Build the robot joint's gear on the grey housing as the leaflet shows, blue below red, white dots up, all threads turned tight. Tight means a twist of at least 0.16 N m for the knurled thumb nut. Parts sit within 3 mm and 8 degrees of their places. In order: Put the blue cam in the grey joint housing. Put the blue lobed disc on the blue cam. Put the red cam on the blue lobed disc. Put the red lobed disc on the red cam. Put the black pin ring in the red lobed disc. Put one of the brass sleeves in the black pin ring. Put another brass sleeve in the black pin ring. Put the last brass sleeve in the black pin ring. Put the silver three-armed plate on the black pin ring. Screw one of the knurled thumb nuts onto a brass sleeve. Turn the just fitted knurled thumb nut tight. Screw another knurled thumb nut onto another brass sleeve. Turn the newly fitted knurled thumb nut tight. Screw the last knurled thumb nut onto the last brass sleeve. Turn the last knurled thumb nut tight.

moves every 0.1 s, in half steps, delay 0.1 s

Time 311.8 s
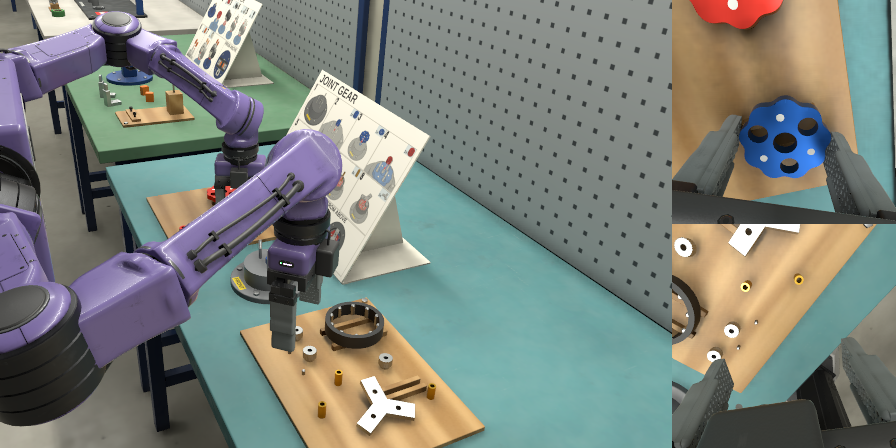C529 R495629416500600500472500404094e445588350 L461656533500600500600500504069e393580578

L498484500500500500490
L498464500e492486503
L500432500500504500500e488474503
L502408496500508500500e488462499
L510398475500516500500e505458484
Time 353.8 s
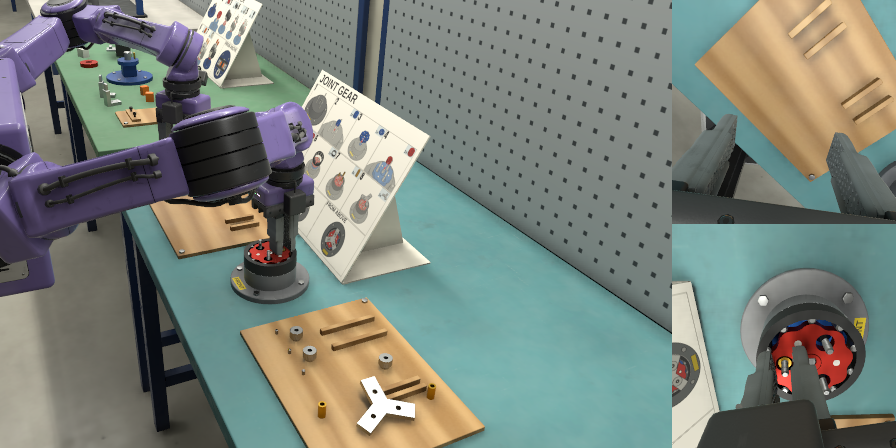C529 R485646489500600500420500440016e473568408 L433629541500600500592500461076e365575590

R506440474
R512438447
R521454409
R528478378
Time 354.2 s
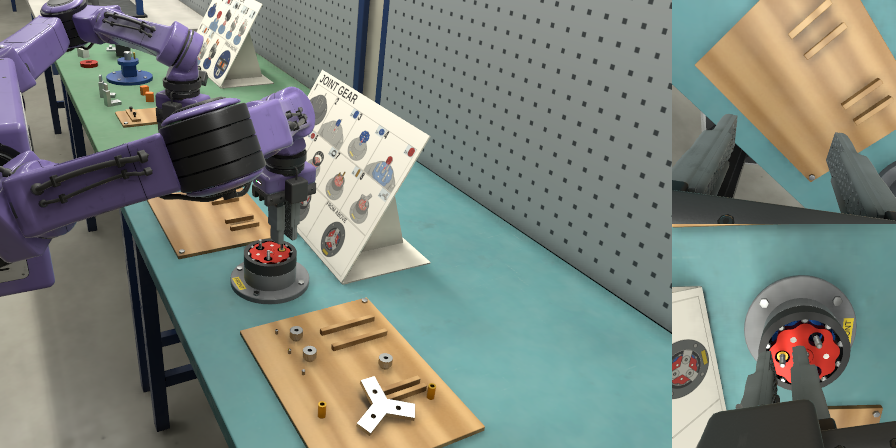C529 R486638485500600500420500440016e472565405 L433629541500600500592500461076e365575590

R534498358
R534508348498500500503
R535512346
R535512344
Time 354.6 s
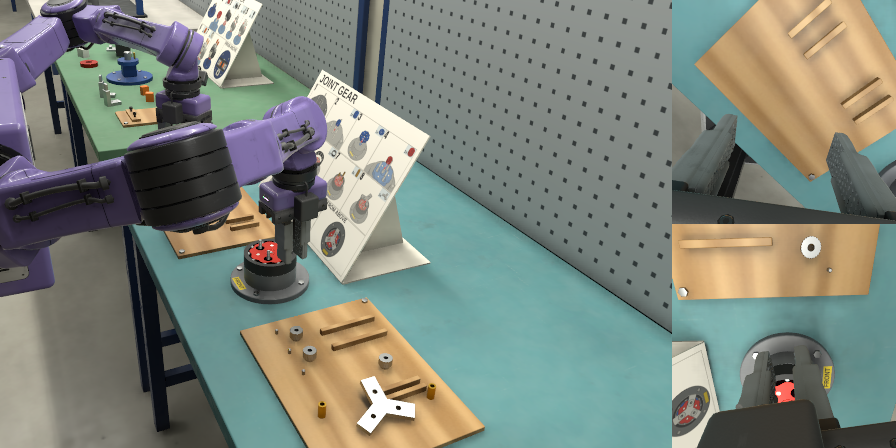C529 R491637464500600501420501440019e468565387 L433629541500600500592500461076e365575590

R535512344
R535512344
R535514344
R535514344
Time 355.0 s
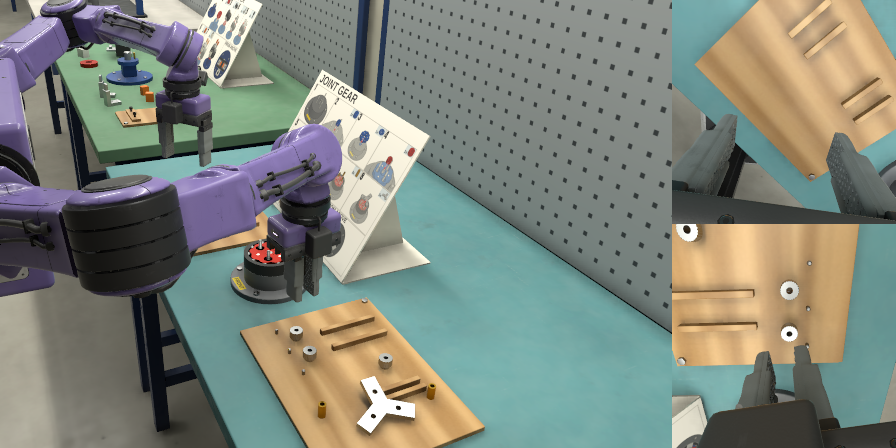C529 R496638441501600501420501441019e460571368 L433629541500600500592500461076e365575590

R535514344498500502500
R534516348
R529528364
R523542388
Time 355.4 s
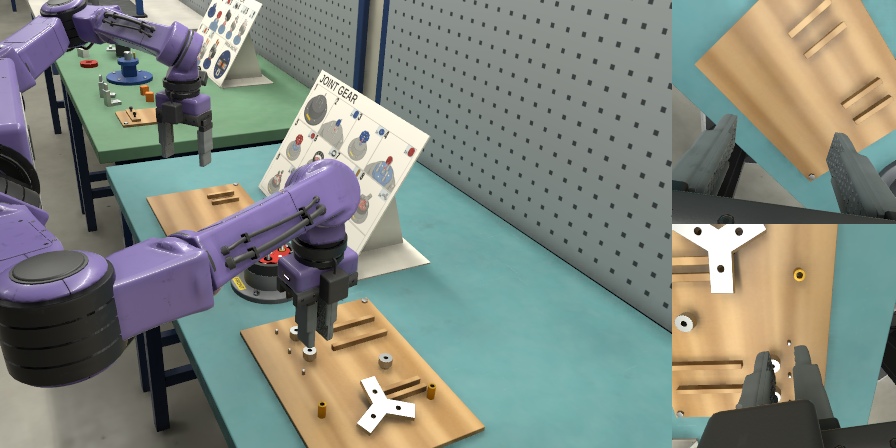C529 R501639421500600501420501440019e450582354 L433629541500600500592500461076e365575590

R517556419
R512558447
R506546470 L500500502
hold
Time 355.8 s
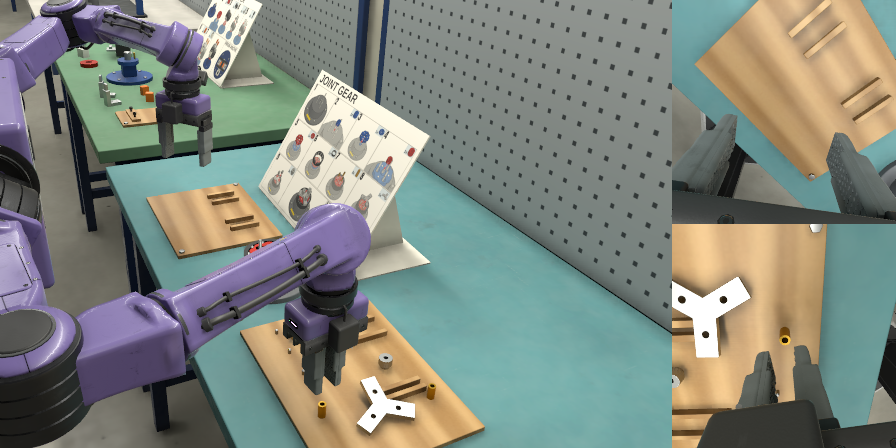C529 R504646407500600501420500440019e443593349 L433629541500600500592500461076e365575590

hold
hold
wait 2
R500510502
R500520504
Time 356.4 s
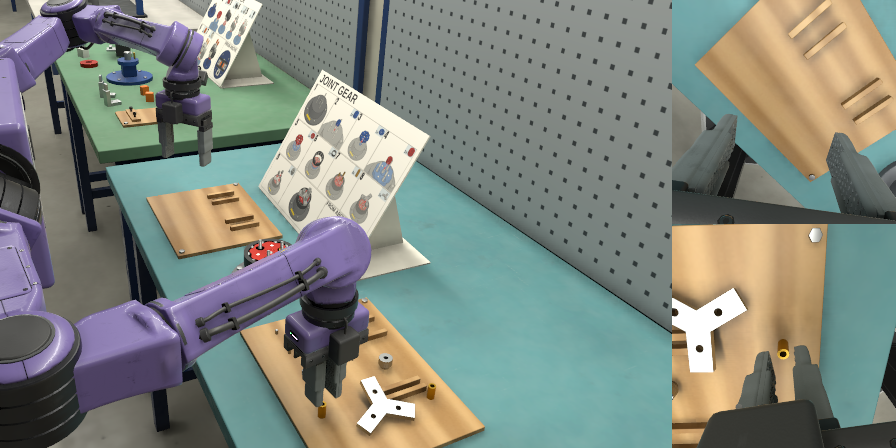C529 R504650405500600500420500440019e443594348 L433629541500600500592500461076e365575590

R500530504
R500532502
R500526500
R500520500
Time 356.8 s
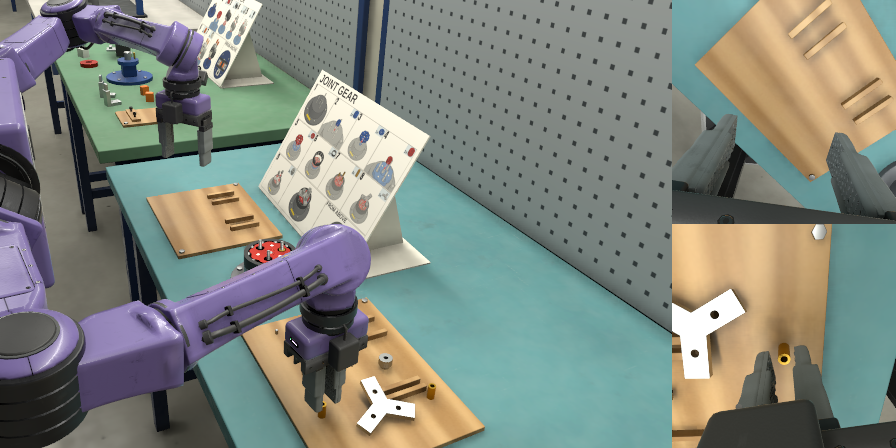C529 R504653405500600500420500440019e443594348 L433629541500600500592500461076e365575590

hold
hold
hold
R500500500500500500488
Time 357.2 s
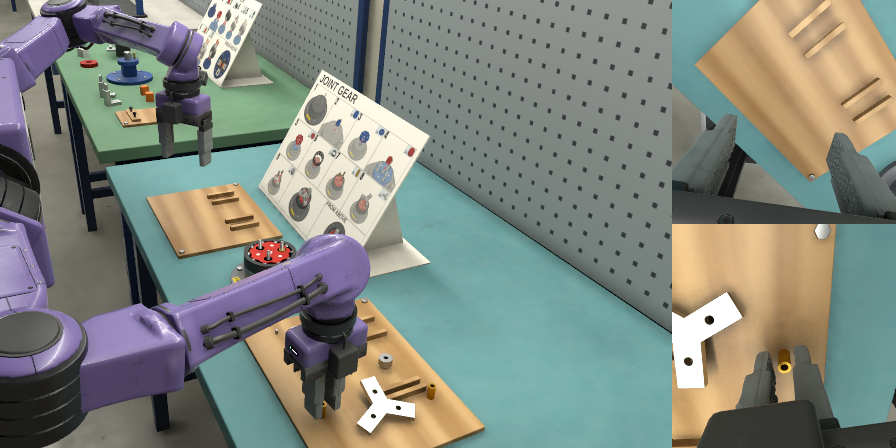C529 R504656405500600500420500441019e443594349 L433629541500600500592500461076e365575590

hold
hold
hold
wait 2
R500482500
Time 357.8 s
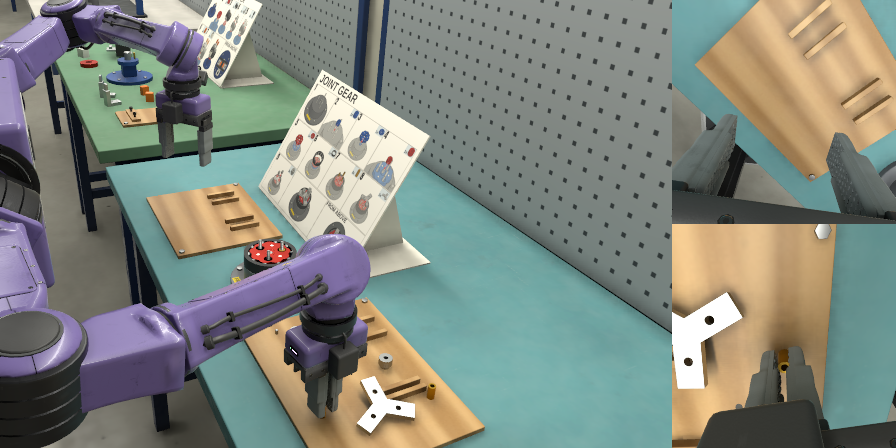C529 R504656405500600500420500441010e443594349 L433629541500600500592500461076e365575590

R500460500
R500426500
R498402504
R492386519
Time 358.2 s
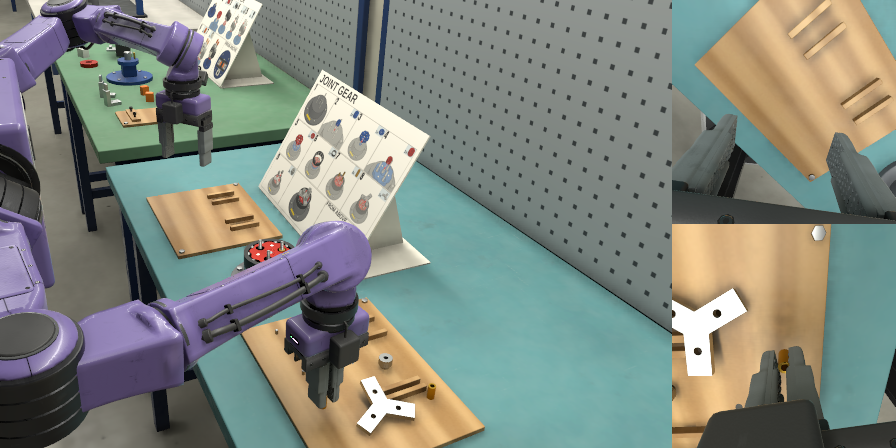C529 R505650405500600500420500441010e443594348 L433629541500600500592500461076e365575590

R484388543500500500500
R472412578
R461444609e543428538
R453474633e550418550
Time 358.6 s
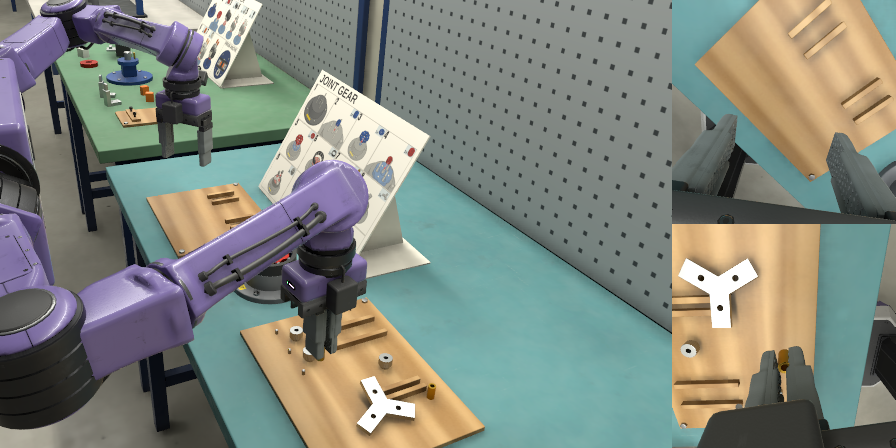C529 R502634412500600500420500441010e445589350 L433629541500600500592500461076e365575590

R448490644e557422563
R446498650
R446502650
R446502650
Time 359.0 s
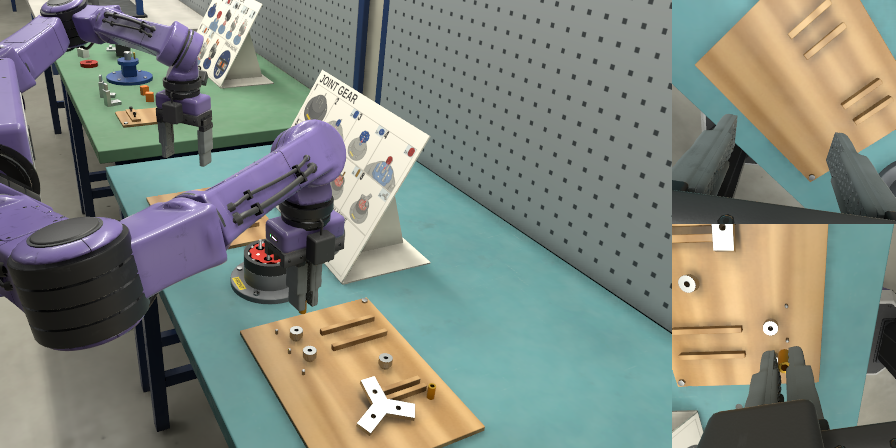C529 R495631433500600499420500441010e453576358 L433629541500600500592500461076e365575590

R444502650
R446502650
R444502652
R446502652
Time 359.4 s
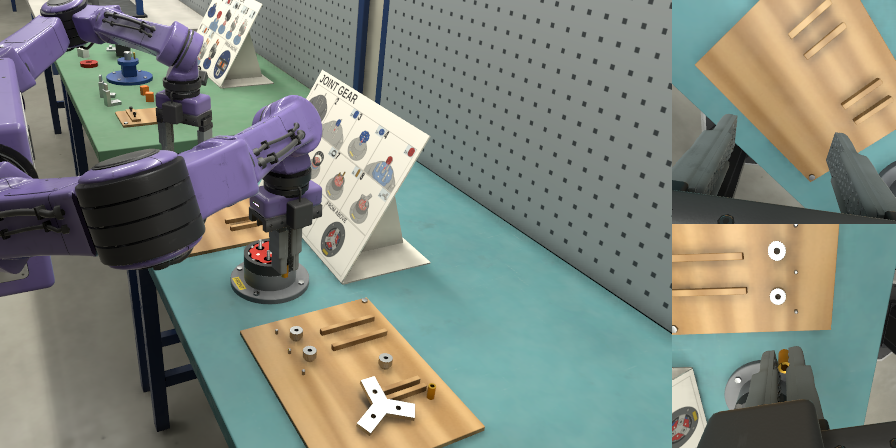C529 R488632452500600499420499441010e462567373 L433629541500600500592500461076e365575590

R446502652
R446502646
R449504636
R459514609
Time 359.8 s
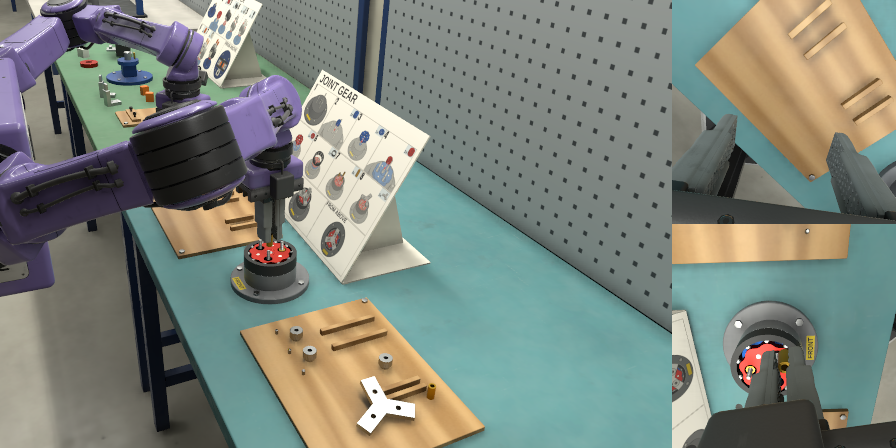C529 R480632474500600499420499441010e469562393 L433629541500600500592500461076e365575590

R472526578
R484530545
R494528522
R497520508
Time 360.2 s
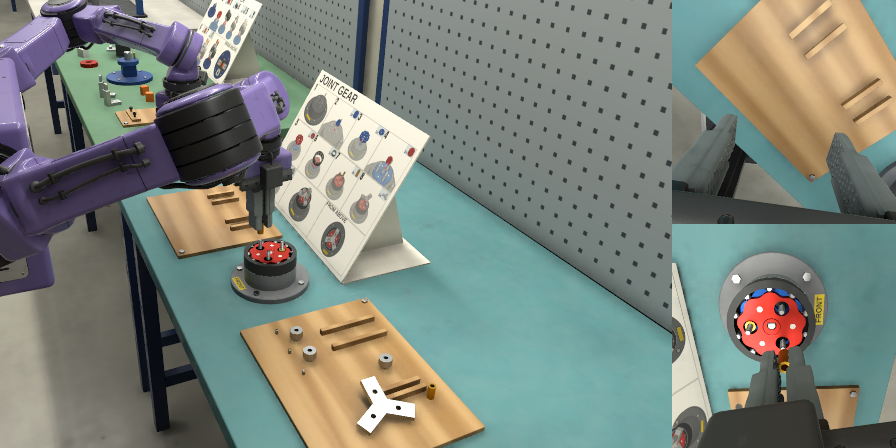C529 R475635488500600499420499440010e471562406 L433629541500600500592500461076e365575590

hold
hold
hold
hold
R502506500
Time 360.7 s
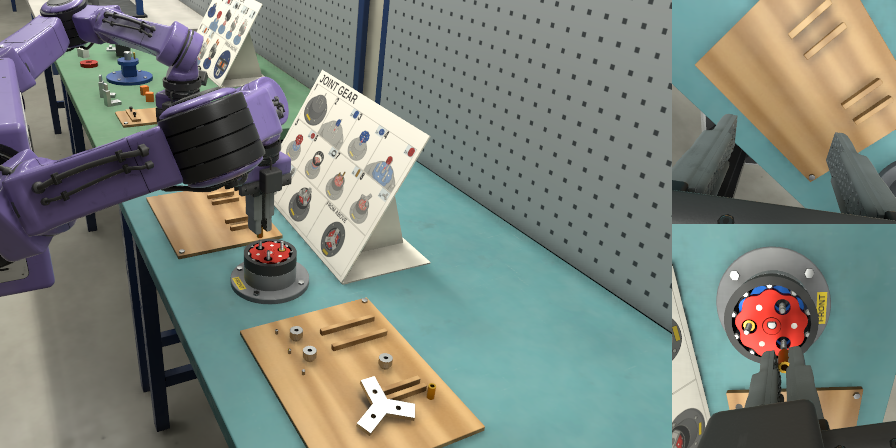C529 R475637489500600500420500440010e471563407 L433629541500600500592500461076e365575590

R502512500
R502516500
R500518498
R500520498504500502500
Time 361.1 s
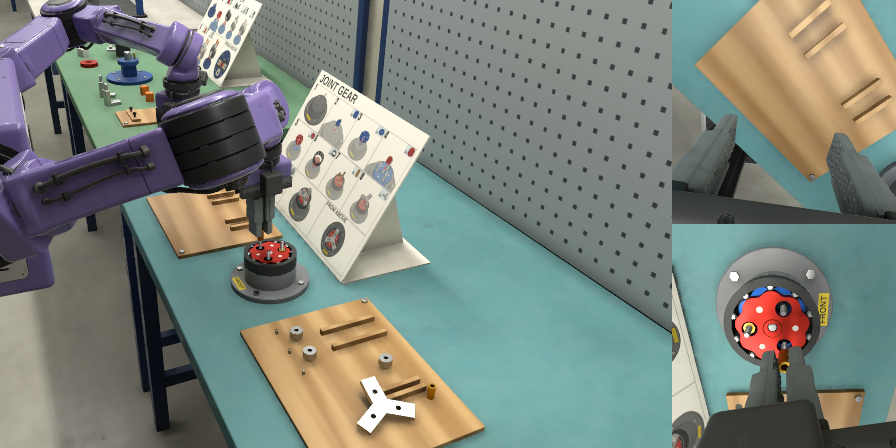C529 R475638489500600500420500440010e472564408 L433629541500600500592500461076e365575590

R500522496506500502500
R502522496
R502520496
R502522498498500500500
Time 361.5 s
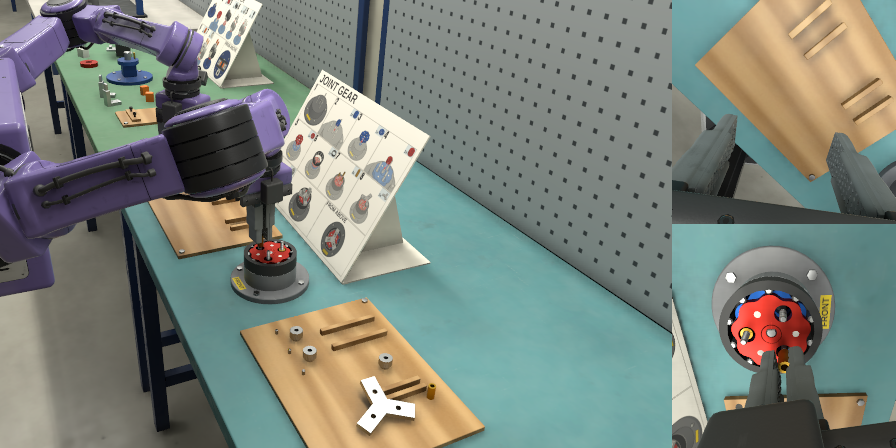C529 R475641489499600502420500440010e472566406 L433629541500600500592500461076e365575590

R502522498496500498500
R500522500
R500518500496500498500
R500514500
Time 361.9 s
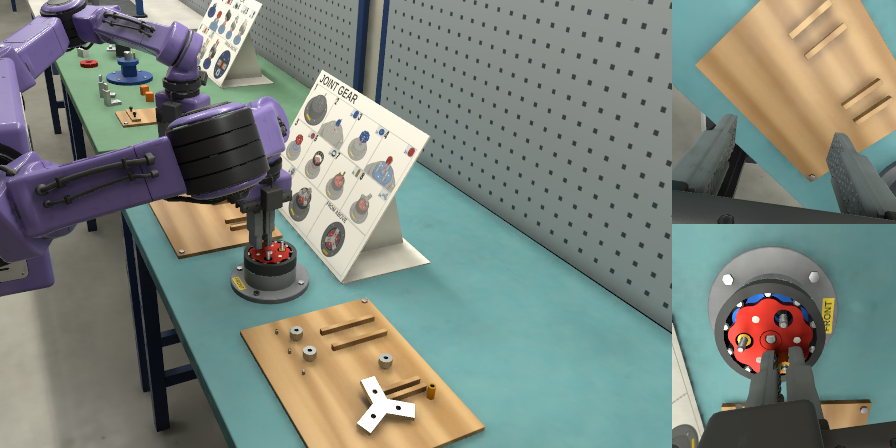C529 R475644489499600501420500440010e473567407 L433629541500600500592500461076e365575590

hold
hold
hold
hold
R500500500500500500506
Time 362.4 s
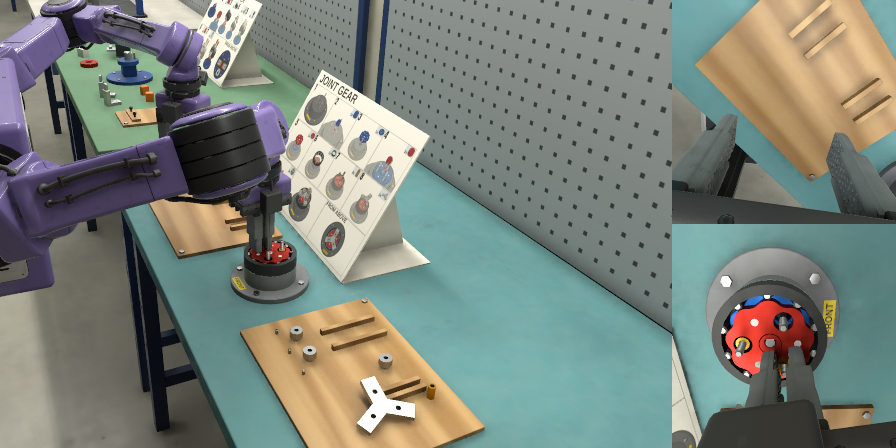C529 R475646489500600500420500440010e473567408 L433629541500600500592500461076e365575590

hold
hold
hold
R500496500
R500482500
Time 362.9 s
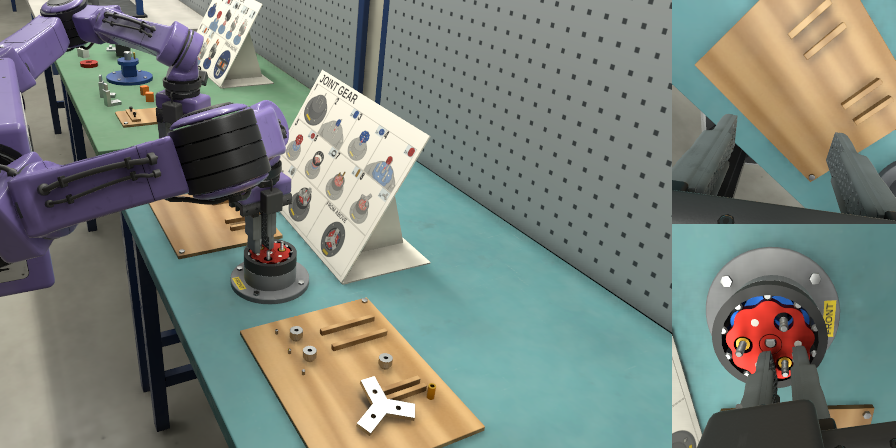C529 R475646489500600500420500440016e473567408 L433629541500600500592500461076e365575590

R502462498
R513442485
R527434470500502500500
R551450444500504500500
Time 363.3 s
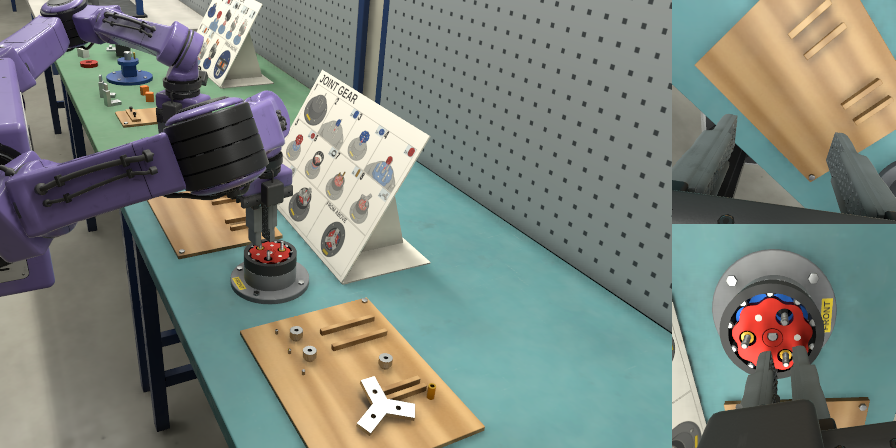C529 R476641488500600500420500440016e472565407 L433629541500600500592500461076e365575590

R573472420500506500500
R588494403500506500500
R597504393500506500503
R599508392498506500500
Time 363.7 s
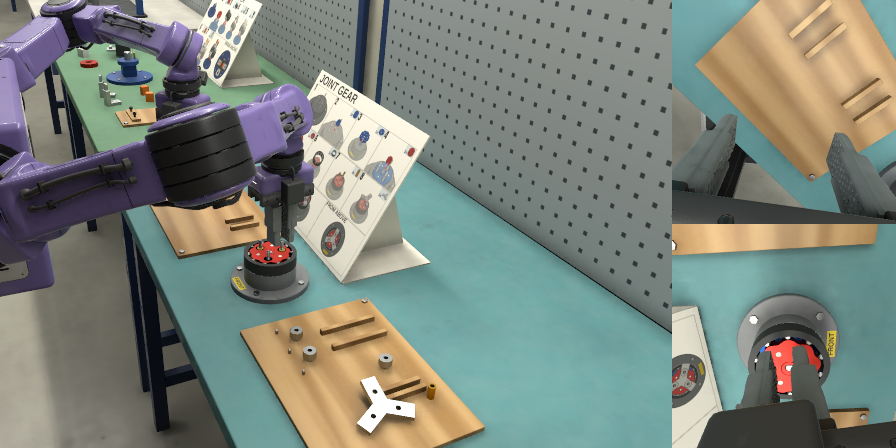C529 R486636477500600501418500443016e471564398 L433629541500600500592500461076e365575590

R599508392498508500500
R599510390498508500500
R599510390498508500500
R601510390
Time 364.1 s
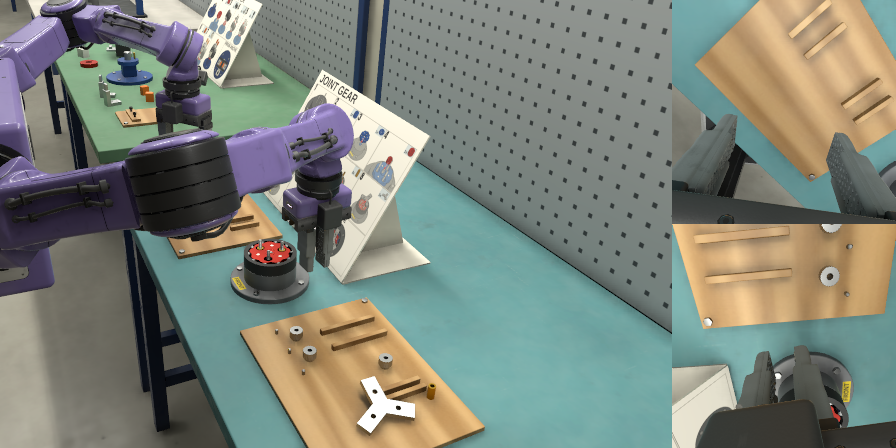C529 R501637461500600500416500446019e468566386 L433629541500600500592500461076e365575590

R601508390498506500500
R599508390500508500500
R599508390500508500500
R599510392500508498500
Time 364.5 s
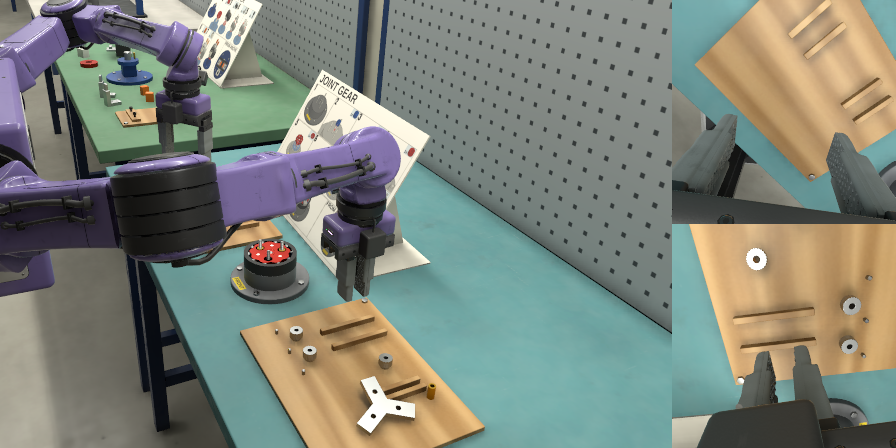C529 R516639445499600500414500449019e466569379 L433629541500600500592500461076e365575590

R599510392498508498503
R599510392
R597514393498506500500
R586524409498506500500
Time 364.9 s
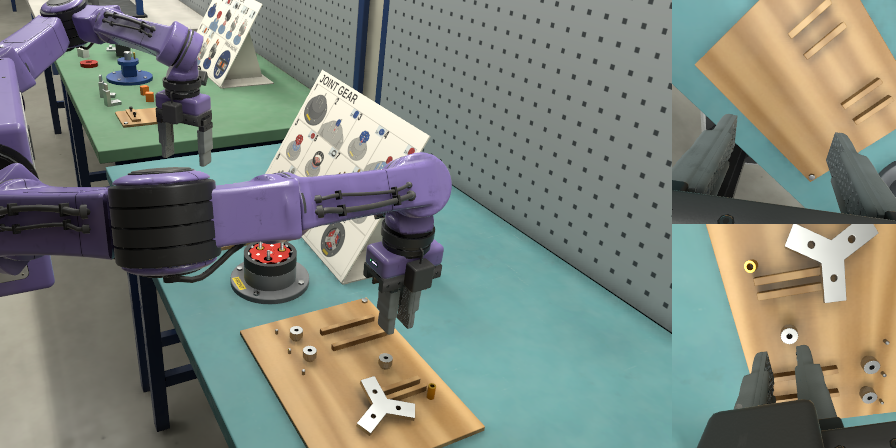C529 R531640429500600500412500452022e466572377 L433629541500600500592500461076e365575590

R568538425500506498500
R546550450500506498500
R531554466
R515542483
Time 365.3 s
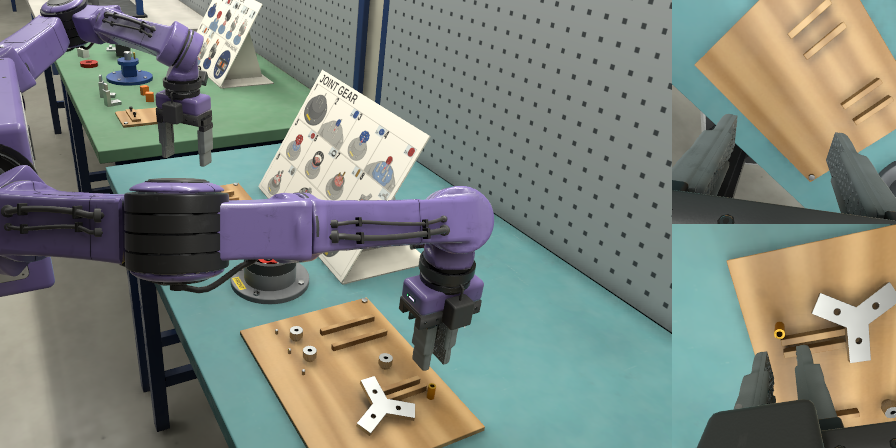C529 R541646417500600501411500455022e468575379 L433629541500600500592500461076e365575590

hold
R502510498
hold
hold
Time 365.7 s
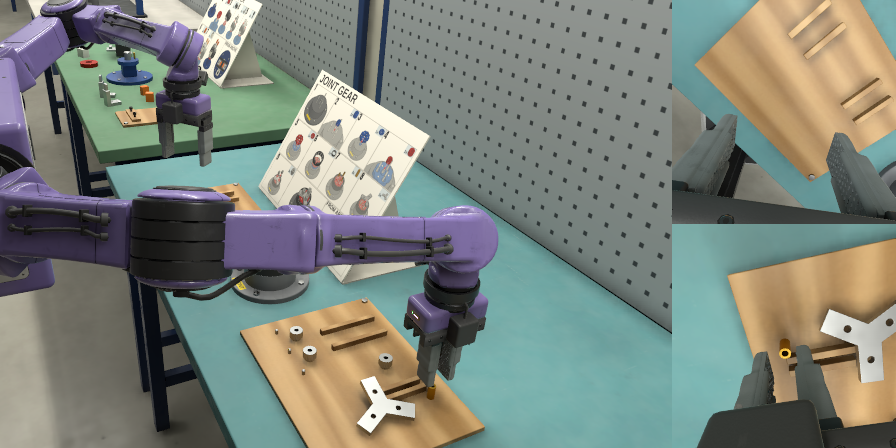C529 R543650416500600500411500455022e469577379 L433629541500600500592500461076e365575590

R500510500
R498520502
R498530502
R498532502
R500526502
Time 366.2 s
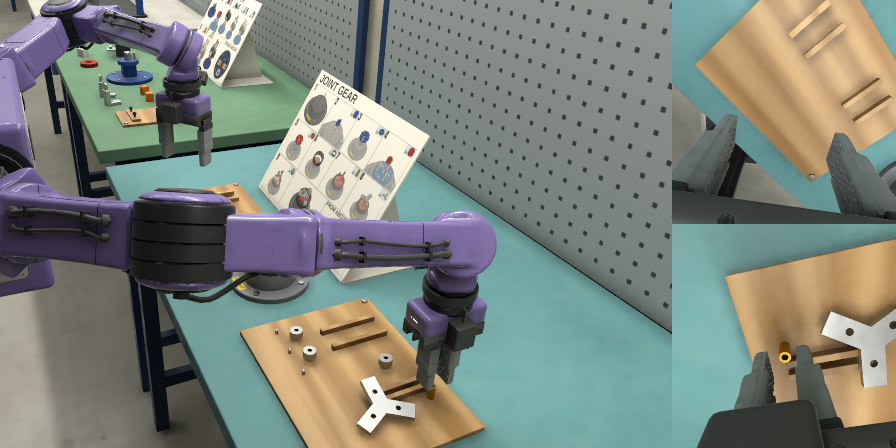C529 R542652416500600500411500455022e469578379 L433629541500600500592500461076e365575590

R500518500
R500510500
hold
hold
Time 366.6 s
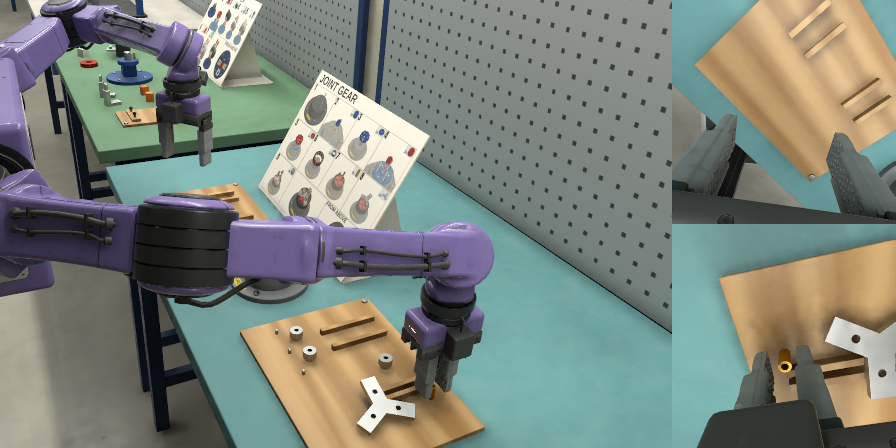C529 R542655416500600500411500455022e470579380 L433629541500600500592500461076e365575590

R500500500500500500485
hold
hold
hold
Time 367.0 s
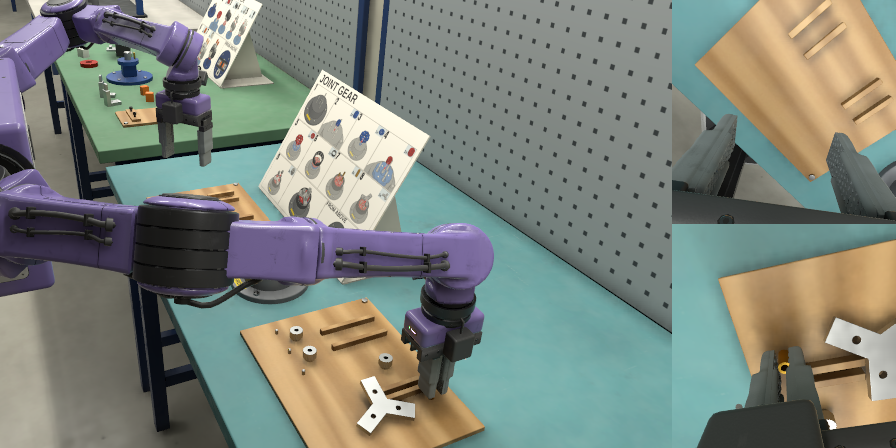C529 R542656416500600500411500455010e470579380 L433629541500600500592500461076e365575590

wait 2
R500482500
R500460500
R500426500
R496400504
R483384517
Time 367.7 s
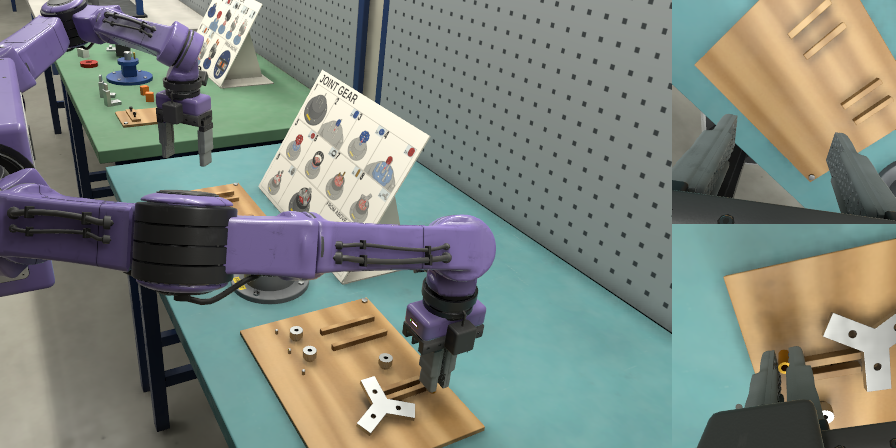C529 R543651416500600500411500455010e469578379 L433629541500600500592500461076e365575590

R465386533
R439414561
R417446584
R399474602
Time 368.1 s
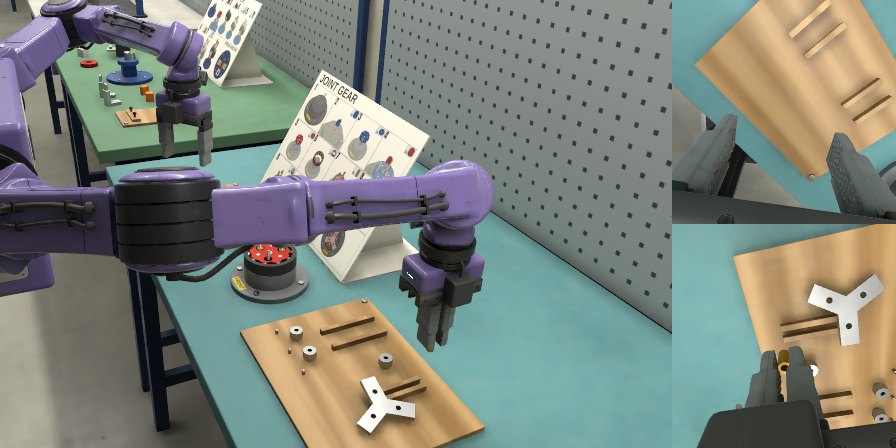C529 R539635420501600500411501455010e466571378 L433629541500600500592500461076e365575590

R393490610e493490493
R388496613e498494502
R386500613
R386500613
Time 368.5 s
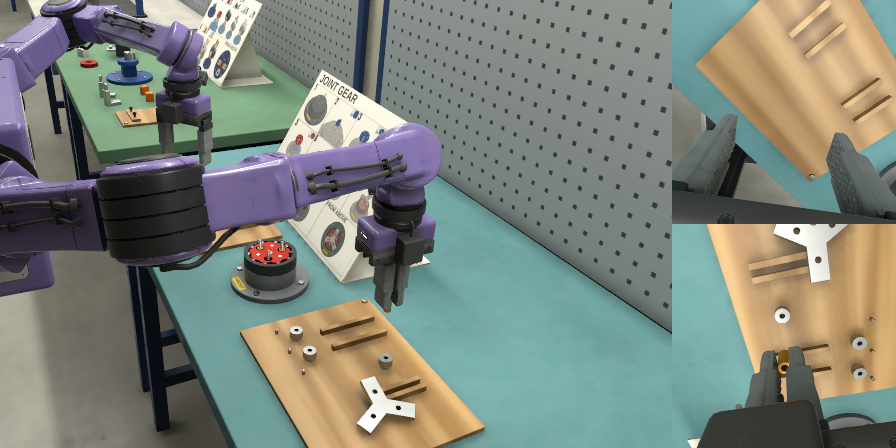C529 R526632433501600500411501455010e464568376 L433629541500600500592500461076e365575590

R386500613
R386502613
R386502615
R386502615
